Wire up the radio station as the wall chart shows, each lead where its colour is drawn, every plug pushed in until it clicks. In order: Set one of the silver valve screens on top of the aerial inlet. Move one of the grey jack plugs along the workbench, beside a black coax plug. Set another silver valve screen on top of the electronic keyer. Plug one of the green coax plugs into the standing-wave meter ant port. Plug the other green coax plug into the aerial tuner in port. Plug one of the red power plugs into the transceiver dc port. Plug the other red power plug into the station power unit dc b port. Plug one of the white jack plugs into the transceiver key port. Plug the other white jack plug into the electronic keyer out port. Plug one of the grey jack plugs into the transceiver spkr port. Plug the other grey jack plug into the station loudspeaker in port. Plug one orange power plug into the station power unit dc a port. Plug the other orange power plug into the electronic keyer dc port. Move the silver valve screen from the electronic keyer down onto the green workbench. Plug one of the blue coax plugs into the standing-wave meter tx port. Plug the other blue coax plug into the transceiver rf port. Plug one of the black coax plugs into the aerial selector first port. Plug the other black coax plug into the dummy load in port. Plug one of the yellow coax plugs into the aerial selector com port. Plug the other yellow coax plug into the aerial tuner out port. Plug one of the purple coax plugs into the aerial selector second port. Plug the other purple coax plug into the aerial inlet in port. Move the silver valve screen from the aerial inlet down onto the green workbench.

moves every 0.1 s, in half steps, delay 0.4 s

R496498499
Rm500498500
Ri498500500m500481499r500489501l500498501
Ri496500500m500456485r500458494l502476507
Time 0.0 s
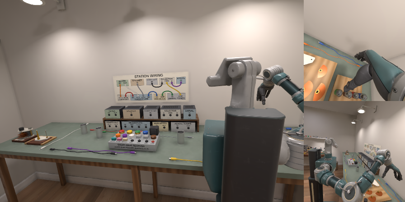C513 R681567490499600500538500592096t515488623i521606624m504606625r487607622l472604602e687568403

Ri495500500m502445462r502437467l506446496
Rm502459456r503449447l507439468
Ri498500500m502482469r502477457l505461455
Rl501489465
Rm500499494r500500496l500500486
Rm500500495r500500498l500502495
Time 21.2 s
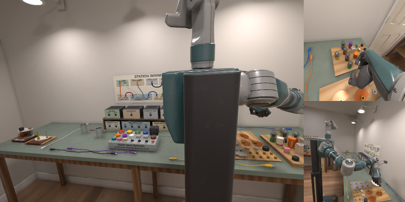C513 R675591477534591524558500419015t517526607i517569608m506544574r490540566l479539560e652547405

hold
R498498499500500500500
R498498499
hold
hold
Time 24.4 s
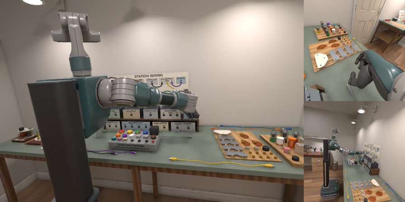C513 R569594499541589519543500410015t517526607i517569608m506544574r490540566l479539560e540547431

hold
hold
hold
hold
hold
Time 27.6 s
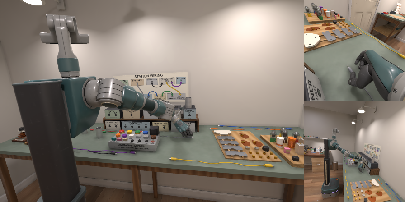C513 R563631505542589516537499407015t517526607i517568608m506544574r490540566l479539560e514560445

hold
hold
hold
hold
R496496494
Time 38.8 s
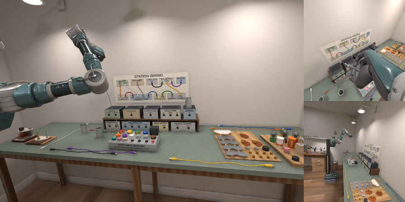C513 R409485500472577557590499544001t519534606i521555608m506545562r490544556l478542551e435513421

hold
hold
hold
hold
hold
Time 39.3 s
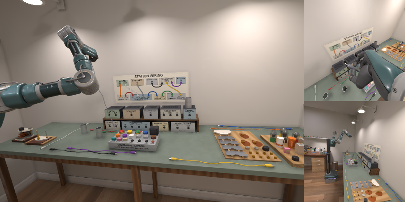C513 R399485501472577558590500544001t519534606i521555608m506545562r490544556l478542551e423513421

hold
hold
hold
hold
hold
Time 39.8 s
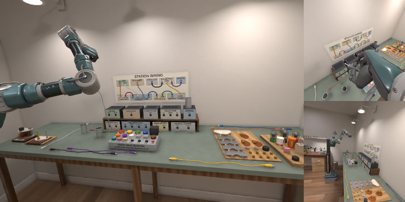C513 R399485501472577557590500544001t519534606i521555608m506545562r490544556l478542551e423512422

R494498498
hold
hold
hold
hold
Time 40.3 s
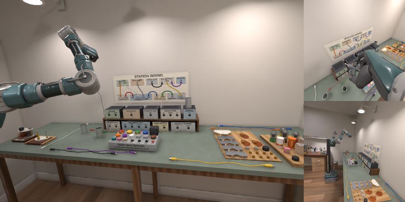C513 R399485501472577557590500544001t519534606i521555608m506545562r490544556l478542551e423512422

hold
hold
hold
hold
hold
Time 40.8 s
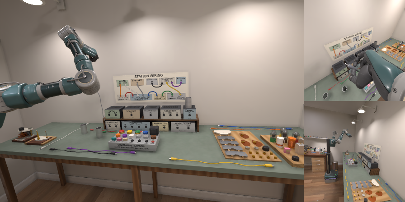C513 R399485501472577557590500544001t519534606i521555608m506545562r490544556l478542551e423512422

hold
hold
hold
hold
hold
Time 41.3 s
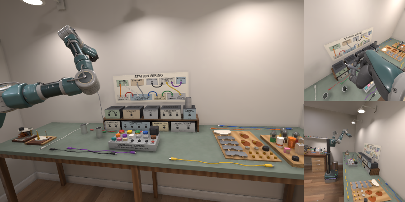C513 R399485501472577557590500544001t519534606i521555608m506545562r490544556l478542551e423512422

hold
hold
hold
hold
hold
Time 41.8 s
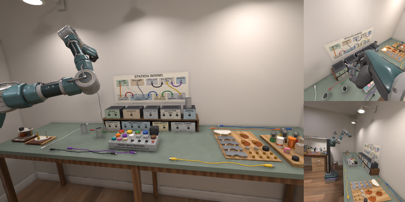C513 R399485501472577557590500544001t519534606i521555608m506545562r490544556l478542551e423512422

hold
hold
hold
hold
hold
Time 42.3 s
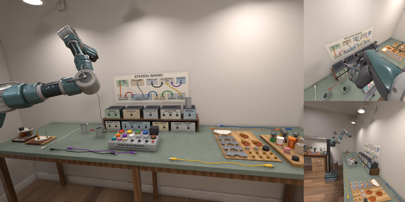C513 R399485501472577557590500544001t519534606i521555608m506545562r490544556l478542551e423512422

hold
Rt503510496
hold
hold
hold
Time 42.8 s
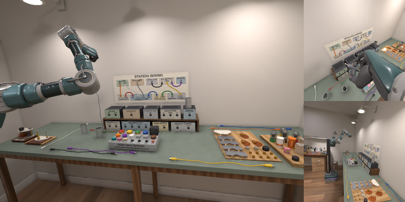C513 R399485501472577557590500544001t519534606i521555608m506545562r490544556l478542551e423512422

hold
hold
hold
hold
hold
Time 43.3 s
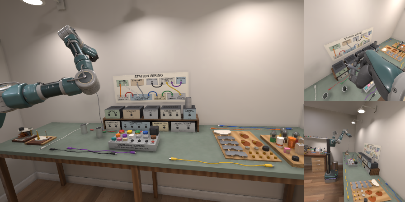C513 R399485501472577557590500544001t520534606i521555608m506545562r490544556l478542551e423512422

hold
hold
hold
hold
hold
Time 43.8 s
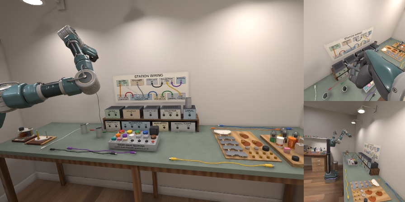C513 R399485501472577557590500544001t520534606i521555608m506545562r490544556l478542551e423512422

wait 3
R496520505500496500500
R493542513498492499500
R490566518498488499500
R483578517499484497500
R472592518497482497500
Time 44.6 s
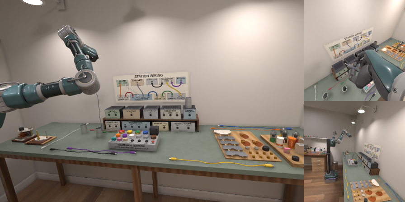C513 R399485501472577557590500544001t520534606i521555608m506545562r490544556l478542551e423512422

R464596517495480496500
R456598516493480495500
R450596514493480495500t502511495i501488491
R447594511492480493500
R444592510492480493500t501510495i501489492e502516488
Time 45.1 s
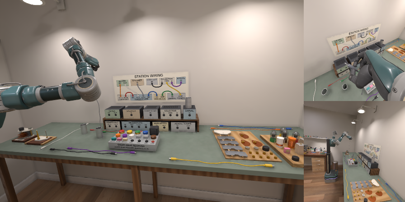C513 R395505505466579552583499555001t520534606i521555608m506545562r490544556l478542551e425522413

R442590507492480493500i502490493e499514497
R439590506492480493500e498518506
R437590505493480491500i500489492e499522510
R435588505494480492500i498488491
R434586502496480494500
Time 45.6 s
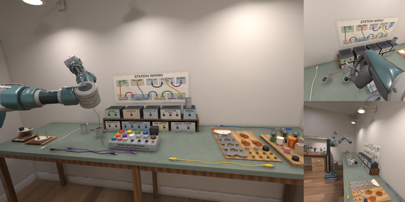C513 R384527508462583541573499568001t521534606i519555607m506545562r490544556l478542551e426526411

R432586501496480494500
R430586499498480495500t502510495i502490493
R430584499497480497500
R430584499499482497500
R429584498499480497500
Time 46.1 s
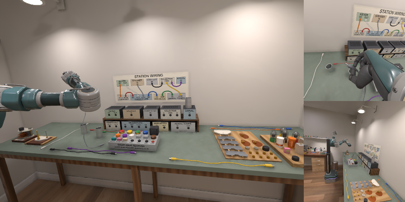C513 R368550509461587529560500580001t520534606i520555607m506545562r490544556l478542551e425532415

R427584497500480500500
R429582498500480500500e481544523
R429582498500480500500e479544524
R429582496501480498500t499510495e474546525
R427584496500480500500e470550524
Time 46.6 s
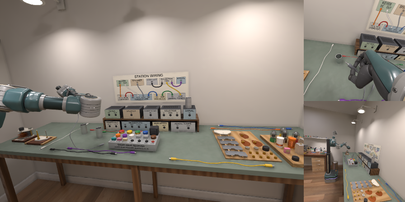C513 R351572509460589521545500589001t522534606i519555607m506545562r490544556l478542551e421543423

R427584496500480500500e469552521
R429584496500480500500t500511494i502489492e465552520
R432584495500480500500t500514493i503487491e464550519
R434586496500482500500t500511494i502489492e464548517
R437586497502482501500t501514493i502486490e462544516
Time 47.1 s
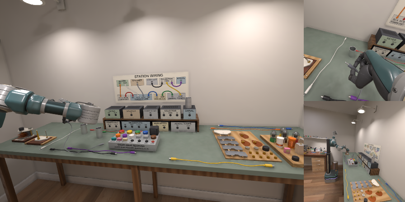C513 R333594508457589513529500596001t521534606i519555607m506545562r490544556l478542551e415555430

R446580498502482501500t501516491i504484489
R456572497501484498500t501519489i504483487
R473560499501490498500t501521487i505481485
R485546499500494500500
R494526500t501516490i504484488m500500499r499500499l500500499
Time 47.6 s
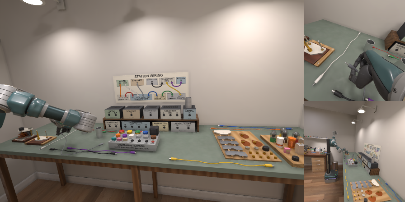C513 R316616507455589505512500599001t520534606i519555607m506545562r490544556l478542551e405568435

Rt500512493i503488491l500501499
Rt499509495i502490493
hold
Rm500500501l501499501
hold
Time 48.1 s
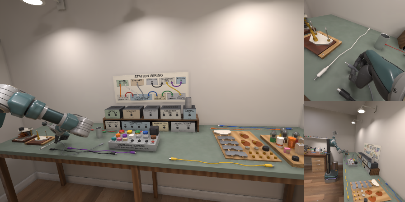C513 R309630507454589501503500600001t521535606i519555607m506545562r490544555l478542551e399574436

R501500498i498489492r500500501
R503498499
R501498498
hold
Rt501509495i502490493
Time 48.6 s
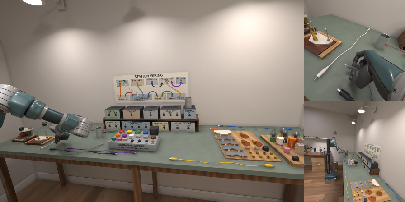C513 R309630507454589501503500600001t519534606i524555608m506545562r489544555l478542550e399574436

hold
hold
Ri499489492
hold
hold
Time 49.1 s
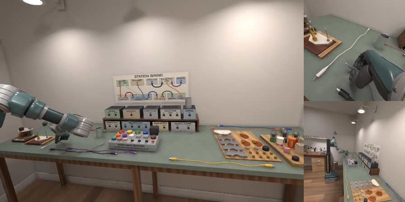C513 R310630507454589501503500600001t519534606i521555608m506545562r490543556l478542551e400574436

hold
hold
hold
hold
R498514499
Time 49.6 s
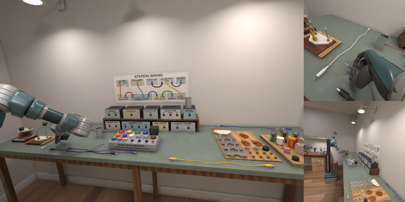C513 R310630507454589501503500600001t519534606i520555607m506545562r490543556l478542551e400574436

R496528499
R494532498
R496522499
R498512499501498498500
hold
hold
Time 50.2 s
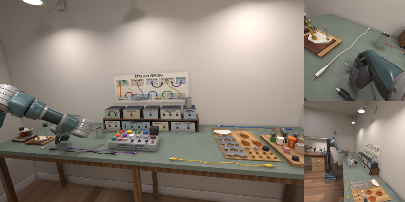C513 R310632507455589501503500600001t520534606i520555607m506545562r490543556l478542551e399575435

hold
hold
hold
Rt501508497i501490494
Rt500503499i500496498
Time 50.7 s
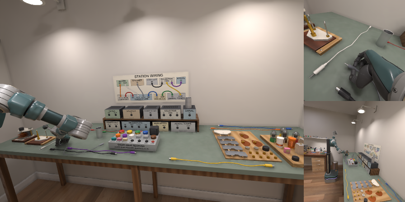C513 R310636507455589501502500600001t520534606i520555607m506545562r490543556l478542551e398576435

Rt500499500i499500500
Ri497501500
Rt500498500i499502500
Rt500497500i499503500
Rt500495500i500505500m500500501
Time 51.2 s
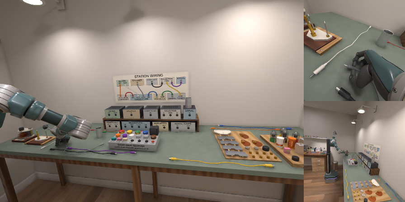C513 R310636507455589501502500600001t519534607i523555608m506545562r490543556l478542551e398576435

Rt499493501i499510500m500499505r500500503l500499501
Rt498496500i498508500m500498507r500498506l501498505
Rm500498507r500497507l500498504
Ri498502500m500499507r500499504l501498504
Rm500500505r500500502l501498503
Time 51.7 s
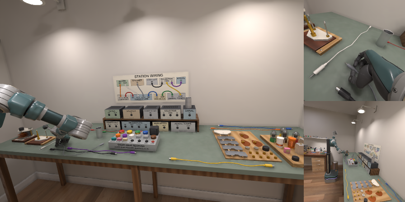C513 R310636507455589501502500600009t519529606i520560608m506545563r490543556l478542551e398576435

Rr500500502l501499503
hold
Rr500500502
R499498497t500498500i500502500r500500501l500501501
R509476499501500498500t499493501i499507500r500499501e515480505
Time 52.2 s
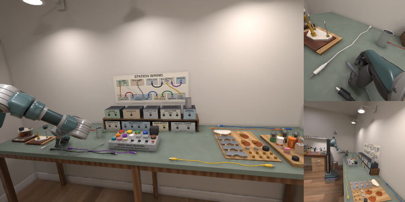C513 R310636507455589501502500600014t518526606i517567608m506543573r490541563l479538556e398576435

R525450500501500492500t498488503i498512502l500501501
R549432505500500483500t497485510i498516510
R570432506499498478500t498486514i499512513
R585436507499496474500i500506510
R591442507499496472500t498496505i500503505e547428493
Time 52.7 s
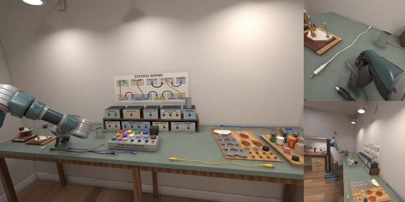C513 R311633507456590501502500600021t517522607i517572608m506543574r490540566l478539559e399575435

R593444507499496472500e542430489
R595446508499498472500t501500500e538438482
R593446507499498474500e533444478
R593446507500496475500e530444476
R595446508501496473500e529446472
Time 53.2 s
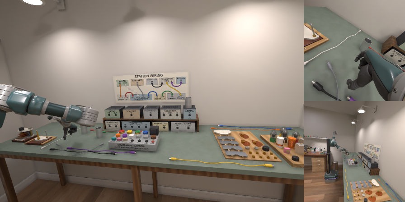C513 R332617509475597500500500600045t514506621i515588622m506543574r490540566l478539559e409560436

R594448505501498473500t499500500e525450471
R589450506501498473500
R583452506500498475500t500499500
R568460505499498478500
R552468503499498485500
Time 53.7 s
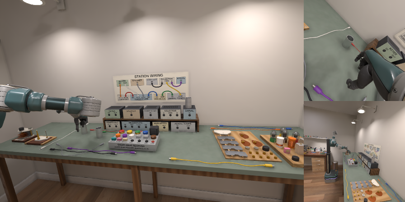C513 R357604511498600501497499600045t515506621i515588623m506543574r490540566l478539559e418545430

R529482502501498492500
R510492501501500496500
hold
hold
hold
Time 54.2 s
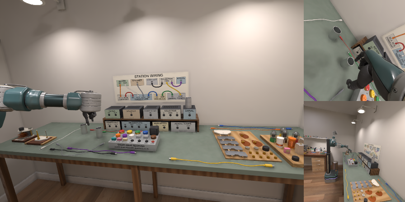C513 R376594513516599501495500600046t515505621i515588623m506543574r490540566l478539559e422537424

hold
R497498497
hold
hold
R496500499
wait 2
B506498500
B517495500
B529491500
B536490500
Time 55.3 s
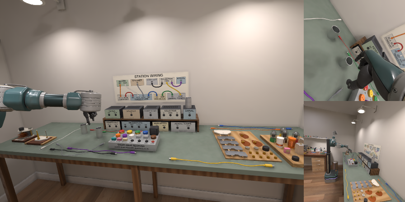C513 R377594513517599501495500600046t515505621i515588623m506543574r490540566l478539559e422537424

B535490500
B526493500
B512496500
hold
hold
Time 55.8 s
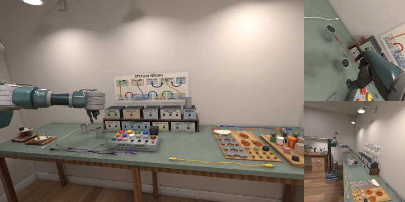C513 R382594522517599501495500600046t515505621i515588623m506543574r490540566l478539559e427537432

hold
hold
hold
hold
hold
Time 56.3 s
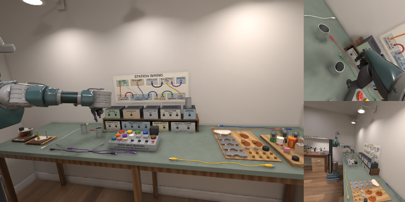C513 R385593527517599502495499600046t515505621i515588623m506543574r490540566l478539559e430536438

hold
hold
hold
R496528501
R496554501
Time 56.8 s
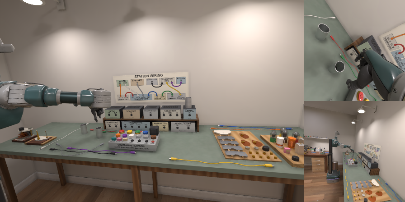C513 R385594528517599501495500600046t515505621i515588623m506543574r490540566l478539559e430537439

R496562501498498499500
R496548501
R494528498501498498500
hold
hold
